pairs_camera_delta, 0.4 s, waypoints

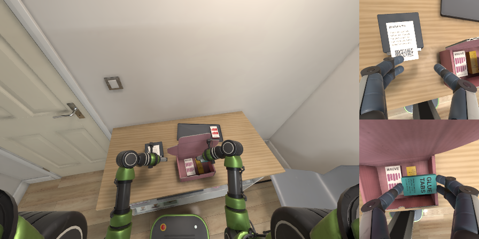R 158 233 770, -4 42 91, 99 -12 10, 64, tips 0 -40 145, 12 41 147, -12 41 146. L -130 234 751, 11 29 95, 99 -1 -11, 62, tips 0 40 145, 12 -39 147, -12 -39 146. Base. Camera 853, 0 -67 -74

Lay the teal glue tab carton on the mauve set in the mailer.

R: position x=-77 y=+26 z=-9 rotation rx=-7.7 ry=-0.3 rz=-1.4 grip=-15 thumb thumb_x=+0 thumb_y=+13 thumb_z=-2 index index_x=+0 index_y=-12 index_z=-1 middle middle_x=+0 middle_y=-12 middle_z=-1 | L: position x=+0 y=+0 z=+0 grip=+1 thumb thumb_x=+0 thumb_y=+0 thumb_z=+0 index index_x=+0 index_y=-1 index_z=+0 middle middle_x=+0 middle_y=+0 middle_z=+0 | base forward=+0 left=+0 turn_left=+0.0
